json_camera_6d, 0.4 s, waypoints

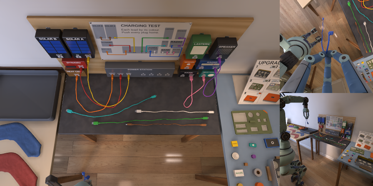R -154 311 590, -2 35 94, 90 -40 16, 0, tips 0 -6 149, 8 4 148, -2 7 145. Base. Camera 1877, 1 -35 -94
{"arm": {"position": [-0.154, 0.311, 0.590], "rotation": [-0.427, -0.849, 0.310, 0.904, -0.395, 0.163], "gripper": 0.000, "thumb": [0.000, -0.006, 0.149], "index": [0.008, 0.004, 0.148], "middle": [-0.002, 0.007, 0.145]}, "base": [0.000, 0.000, 0.000]}

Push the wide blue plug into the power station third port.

{"arm": {"position": [-0.154, 0.297, 0.554], "rotation": [-0.427, -0.849, 0.310, 0.904, -0.395, 0.163], "gripper": 0.015, "thumb": [0.000, 0.014, 0.137], "index": [-0.015, -0.009, 0.132], "middle": [0.013, -0.008, 0.133]}, "base": [0.000, 0.000, 0.000]}
